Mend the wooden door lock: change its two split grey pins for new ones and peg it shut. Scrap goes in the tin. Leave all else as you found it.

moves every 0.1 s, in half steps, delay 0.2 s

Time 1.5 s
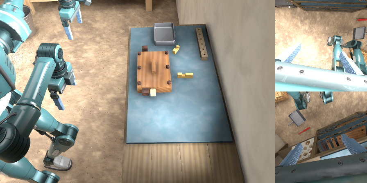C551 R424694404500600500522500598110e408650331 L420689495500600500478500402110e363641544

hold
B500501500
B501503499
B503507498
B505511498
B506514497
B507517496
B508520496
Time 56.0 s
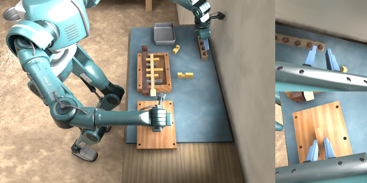C551 R506732398501586551600500499018e431677372 L571720493525597500498501400027e508668549

hold
R500498500
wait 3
R500500500500500500515
hold
hold
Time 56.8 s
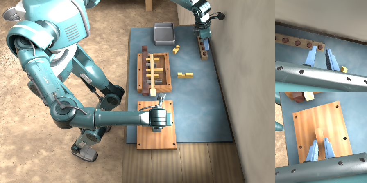C551 R506732398501586551600500499023e431677372 L571720493525597500498501400027e508668549

hold
R500496500
R500482500
R500470506501500501506
R499466520
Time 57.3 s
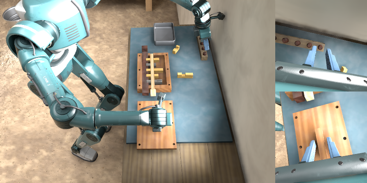C551 R506729398501586551600500499033e431677372 L571720493525597500498501400027e508668549

R500470540503500500500
R498474574507500499500
R497478602510500499500
R496486613510500499500
R496494607508500501500
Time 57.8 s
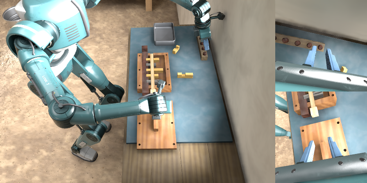C551 R505723413500584554600500499039e431676372 L571720493525597500498501400027e508668549

R496504583508500501500
R498510552
R499508523
hold
hold
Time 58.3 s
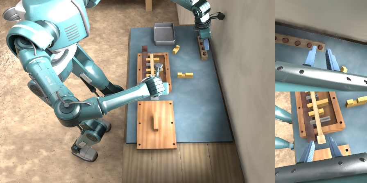C551 R505723432500581559600500499039e434678375 L571720493525597500498501400027e508668549

R501500499
R501502499500500500497
R500514500
R500526500
R500530500
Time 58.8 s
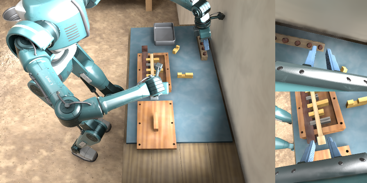C551 R505725432500581559600500499036e434679375 L571720493525597500498501400027e508668549

R500524500500500500472
R499514501
hold
hold
R499500499
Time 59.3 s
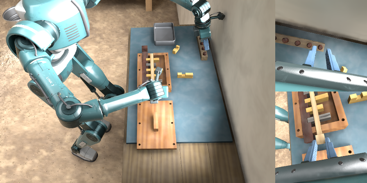C551 R505729432501581559600500499023e434681375 L571720493525597500498501400027e508668549

R499488499
R499474496
R495464483
R490462461 L495500497
R482464425e469476474 L477500486
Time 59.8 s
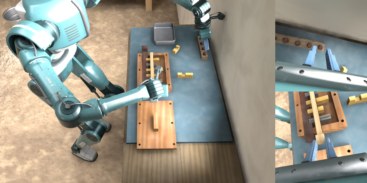C551 R504724429500581559600500499023e433679374 L571720493525597500498500400027e508668549

R472470396e457478469 L456500472500500503500
R468476379e452482470 L428500454500500506500
R465484376501500501500e458486476 L405502440501500507500
R467488375e460488482 L392504435501500507500
R468494376e472488487 L389504432499500508500
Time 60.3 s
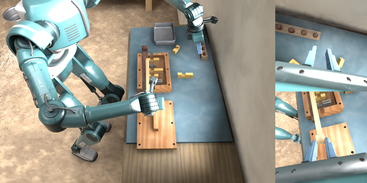C551 R497717403500581559600500499023e422674367 L556720483522597500498500400027e508669549

R468500379 L388506431501500510500
R470508390 L388508431501500510500
R477516419 L389510432499500508500
R487520452 L392512432499500508500
R496514480 L395516435499502508500e492510440
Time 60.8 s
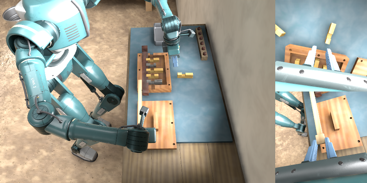C551 R489718373501580560600500499023e418672365 L526722464515599500498500400027e507672539

L406518442501502507500
L430520457500500506500
L458522473
L481516487500500503500
L495506497
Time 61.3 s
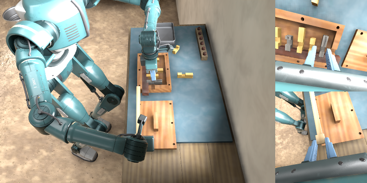C551 R488720370500580559600501499023e418673365 L504727451510600500498500400027e505676527

hold
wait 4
L501500501
hold
hold
L500502500
